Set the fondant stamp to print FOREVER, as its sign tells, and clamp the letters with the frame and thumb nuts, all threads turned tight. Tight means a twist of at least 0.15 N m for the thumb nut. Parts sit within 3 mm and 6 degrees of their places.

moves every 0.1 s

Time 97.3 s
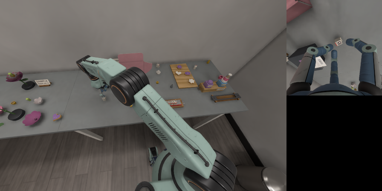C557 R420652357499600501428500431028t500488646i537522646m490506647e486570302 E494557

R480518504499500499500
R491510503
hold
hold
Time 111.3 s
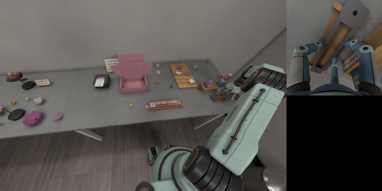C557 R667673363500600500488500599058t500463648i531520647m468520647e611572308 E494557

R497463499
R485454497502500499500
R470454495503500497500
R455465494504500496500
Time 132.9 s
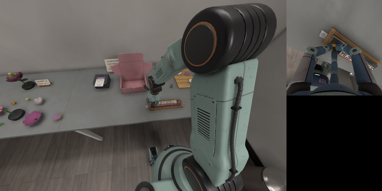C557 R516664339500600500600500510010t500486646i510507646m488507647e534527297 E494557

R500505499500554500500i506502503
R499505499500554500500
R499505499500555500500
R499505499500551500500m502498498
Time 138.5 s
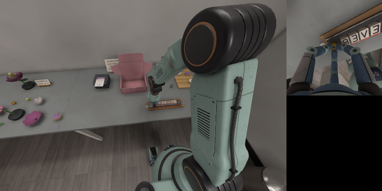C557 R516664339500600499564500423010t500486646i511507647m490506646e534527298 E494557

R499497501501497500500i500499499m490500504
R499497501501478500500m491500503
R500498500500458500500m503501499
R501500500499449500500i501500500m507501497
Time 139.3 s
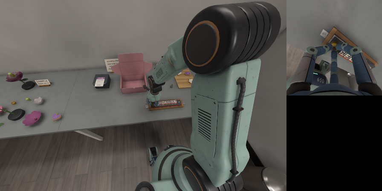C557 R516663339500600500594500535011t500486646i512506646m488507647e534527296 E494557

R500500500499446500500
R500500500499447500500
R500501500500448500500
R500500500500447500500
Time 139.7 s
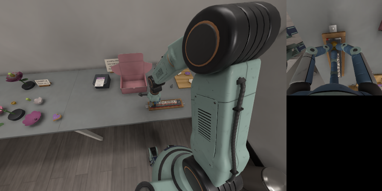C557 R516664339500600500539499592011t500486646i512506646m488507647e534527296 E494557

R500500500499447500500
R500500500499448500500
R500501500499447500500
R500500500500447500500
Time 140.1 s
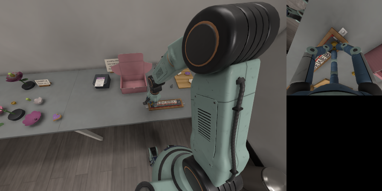C557 R516664339500600500461500592011t500486646i512506646m488507647e534527297 E494557

R500500500500447500500
R500500500499447500500
R500501500499450500500
R500505500500470500500
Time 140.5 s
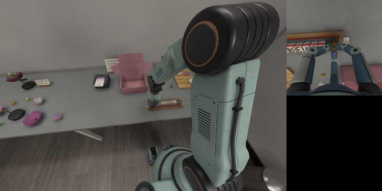C557 R516664339500600500409500542011t500486646i512506646m488507647e534527297 E494557

R500508500500494500500
R500505500500521500500
R501504500500543500500i500501502
R501504500500553500500i500502502m501500500
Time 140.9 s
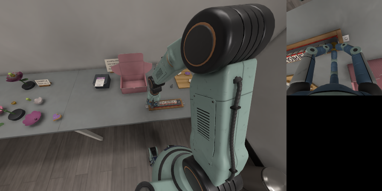C557 R515665339500600500431500572011t500486646i511505645m488507647e534528298 E494557

R501504500500555500500
R501504500500555499500
R501504499500554499500i501503503
R501504499500555500500
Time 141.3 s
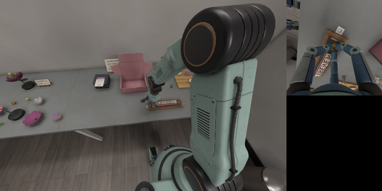C557 R515665339500600501505500600011t500486646i511505646m488507647e534527298 E494557

R501504499500555500500i501504503
R501505499499555499500m502499499
R501505499499555499500
R501505499500555500500i502505503
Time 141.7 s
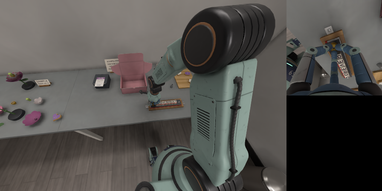C557 R515665339500600501577500564011t500486646i510505646m487508647e534528298 E494557

R501505498500554500500i503505503
R500505498499554500500m503498499
R500505499499554500500
R500505499499555500500i504504503
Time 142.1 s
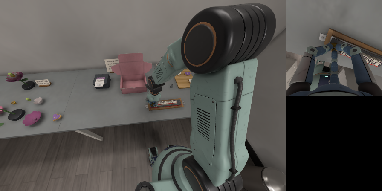C557 R515665339500600501599500488011t500486646i510507646m488508647e534527297 E494557

R500505498499555500500m503497498
R500505499500554500500
R500505499500551500500
R499505499499533500500m503497498
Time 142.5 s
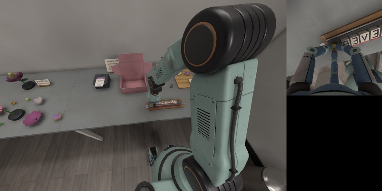C557 R516665339500600501565500424011t500486646i511506646m488507647e534527298 E494557

R499505499499512500500i504504503
Rm503497498
hold
R500504499
R500500500m503497498
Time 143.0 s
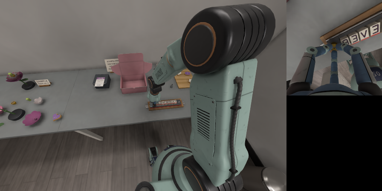C557 R516665339500600500562500422011t500486646i512506646m488507646e534527297 E494557

R499497500500497501500
R500497500500478501500i504505503m501499500
R500498500500458500500i499499499m498501501
R500500500499449500500i497497498m498502502
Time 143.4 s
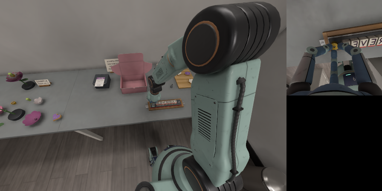C557 R515663339500600500589500455012t500486646i514510649m490505646e534527297 E494557

R500500500499447500500
R500500500500446500500
R500500500500447500500i499499499
R500500499500447500500
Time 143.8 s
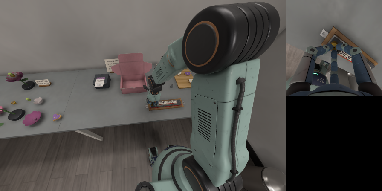C557 R516664339500600500594500535011t500486646i512507647m489507647e534527297 E494557

R500500500499447500500
R500500500499447500500
R500501500499446501500
R500500500500445501500
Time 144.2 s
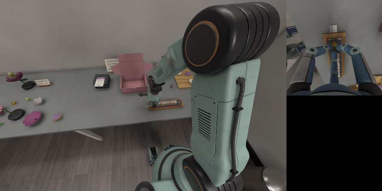C557 R516664339500600500539500592011t500486646i511507647m489507647e534527297 E494557

R500500500500447500500
R500500500500447500500
R500500500499446500500
R500500500499447500500
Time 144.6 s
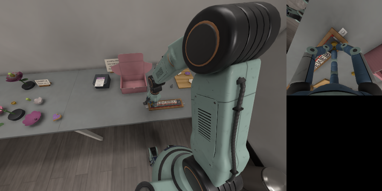C557 R516663339500600500460500591011t500486646i511507647m489507647e534527297 E494557

R500501500500446500500
R500500500500447500500
R500501500500450500500
R500504500500469500500
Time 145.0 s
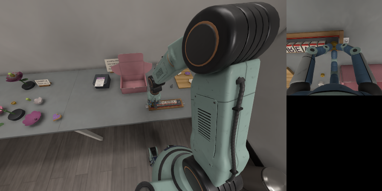C557 R516664339500600500408500540011t500486646i511507647m489507647e534527297 E494557

R500508500500493500500
R500506500500520500500
R501505499500543500500
R501505499500553500500m499501501
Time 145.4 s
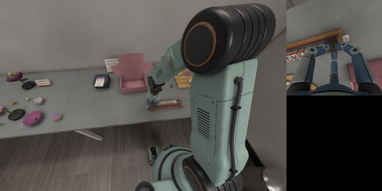C557 R515665339500600501430499571010t500486646i512505646m489507646e534527298 E494557

R500505499499555500500
R500505499499555500500i500502501m498500501
R500505499500554500500
R500505499500555500500i500503501
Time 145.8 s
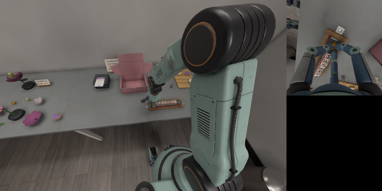C557 R515665339500600501503499600010t500486646i511505646m489507646e534527298 E494557

R500505499499554500500i501504502
R500504499499555500500
R500504499500555500500m498500502
R500505499500554500500
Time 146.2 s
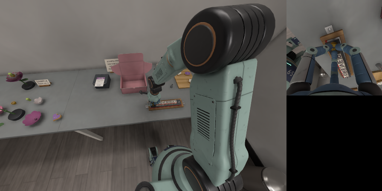C557 R516665339500600500575500566010t500486646i511506646m489508646e534528298 E494557

R500505499500555500500i502504502m498499502
R499505499500554500500i502504502
R499505499500555500500
R499505500500555500500i502505502
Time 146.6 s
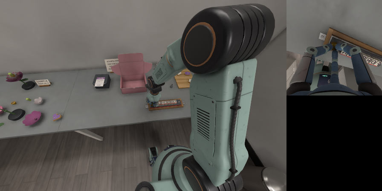C557 R516665339500600500600500491010t500486646i511506646m490508646e534528298 E494557

R500505500500554500500m497497501
R500505500501555500500
R499505499501551500500m496496502
R499505499500532500500m495496502
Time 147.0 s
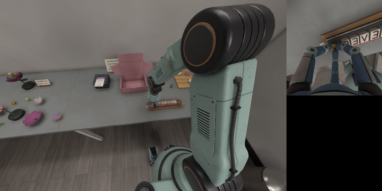C557 R516665339500600500567500426010t500486646i512505646m491509646e534528298 E494557

R499505499500513500500m494495502
R499505500i502506502m493495502
Ri502507502m492495502
R499504500t500498500i504508502m489495502
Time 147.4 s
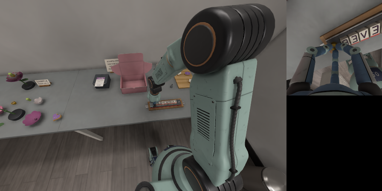C557 R516665339501600500564500423011t500486646i512509647m492508646e534528298 E494557

R499501500m488495502
R499496501i502501500m487495503
R499492500i502499500m490498502
R500490500500497501500i500497499m501503500
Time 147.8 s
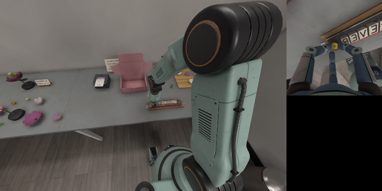C557 R516662339500600500564500423020t500484646i514510647m480503648e534526296 E494557

R500494500500480501500i499497499m506504499
R500499500500461500500
R500500500500453500500
R500500500499451500500
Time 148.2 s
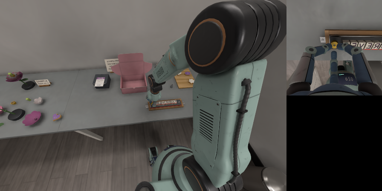C557 R516661339500600500595500470016t500484646i513508647m486507647e535526295 E494557

R500500500499451500500m501500499
R500500500500451500500
R500500500500452500500
R500500500500455500500
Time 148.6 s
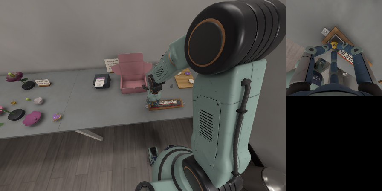C557 R516661339500600500591500542015t500484646i513508647m486507646e535526295 E494557

R500500500500472500500
hold
hold
hold
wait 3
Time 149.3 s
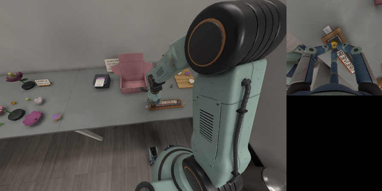C557 R516661339500600500583500556015t500484646i513508647m486507646e535526295 E494557

R501504500
R501508500
R501509500
R500509500
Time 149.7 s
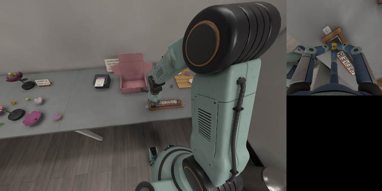C557 R516664339500600500583500556015t500484646i513508647m486507646e534527297 E494557

R500509500
R500510500
R500511500m500501501
R500514500500502500500i499499499m500501500
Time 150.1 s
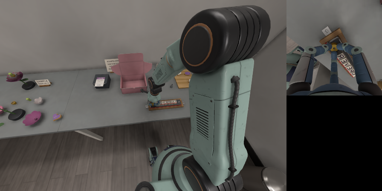C557 R516666339500600501583500556015t500484646i514508646m487507645e533528299 E494557

R500514501499514500500t500505498i493495497m506497498
R500513501499526500500
R500512501500532500500
R500512501500533500500
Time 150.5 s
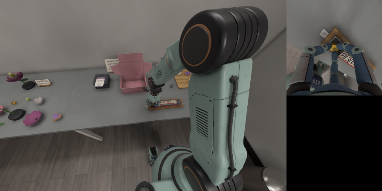C557 R516667339500600500596500527016t500483646i515507646m488509644e533529299 E494557

R500512501500534500500
R500512500500534500500
R500510500500534500500i490499497m506493498
R500507499500532500500t500508497i489499497m507492497
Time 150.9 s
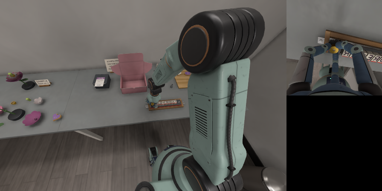C557 R516668339500600501597500477019t500482647i516502645m488513645e533529300 E494557

R500507499500520500500t500509496i487500496m507490496
Rt500511496m507488496
Rt500512495i484500495m507487495
R500506500499501500500i483500494m508487494
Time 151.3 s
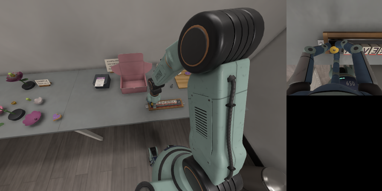C557 R516668339500600501592500461019t500482647i517501645m490514645e533529300 E494557

Rt500514494i482499494m509486494
Ri481498493m510485493
Rt500515493i480498492m511485492
R500502500t500516493m512484492
R500499500500500500500t500516492i479497491m513483491
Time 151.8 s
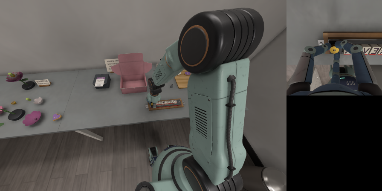C557 R516668339500600500592500461019t500482647i517500645m491515645e533529300 E494557

R500498500t500517492i478497490m514483490
Rt500518491i477496489m515482489
Rt500516492i478497490m513483490
hold
Rt500512494i484498493m511489493
Rt500504498i494499498m504496498
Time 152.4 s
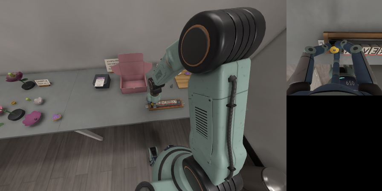C557 R516668339500600500592501461019t500482647i517500645m491515645e533529299 E494557

Rt500499500i501500500m499500500
Rt500497500i502502500m497501500
Rt500495500i504503500m496502500
Rt500495499i503506500m493500500
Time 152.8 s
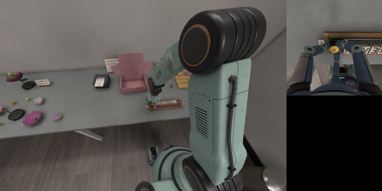C557 R516667339500600500592501461025t500479647i520502646m488516646e533529299 E494557

Rt500497500i501508501m493497501
Ri500507501m495496501
Rt500501500m497497501
Ri499504500
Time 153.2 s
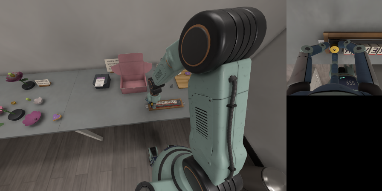C557 R516667339500600500592501461030t500476647i521508646m481513647e533529299 E494557

Ri499505501m499499500
Ri499506501
Rm500499500
Ri498506500
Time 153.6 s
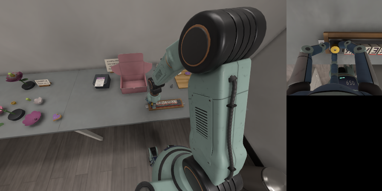C557 R516667339500600500592500461030t500477647i521510647m480512647e533529299 E494557

R501501499499495500500
R501501499499485500500
R501500499500474500500
R501501499500466500500i499504500
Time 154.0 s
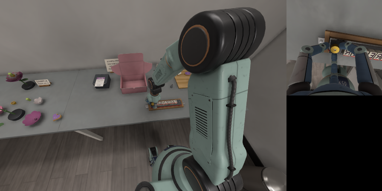C557 R516667339500600500598500483030t500477647i519513646m480512647e533529299 E494557

R501501500500469500500i500502500
R500501501500483500500i501498500
hold
Ri502497500
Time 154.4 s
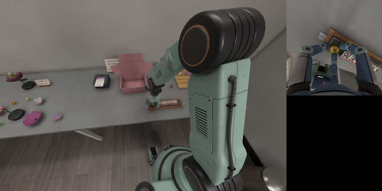C557 R516668339500600500599500511030t500477647i519514646m480511647e533529299 E494557

Ri502497501m500501500
R500500500
hold
R500497500500500500500i501499500
R500490500
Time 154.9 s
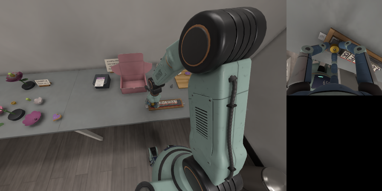C557 R516667339500600500599500511030t500477647i520511647m480512647e533529299 E494557

R500486500i500501500
R500487500
R500492500
R500497500
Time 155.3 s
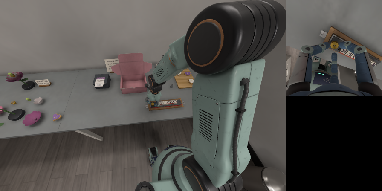C557 R516662339500600500599500511030t500477647i520511647m480512647e535526295 E494557

R500499500
hold
hold
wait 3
R500500500500487500500t500505500i495497500m504497500
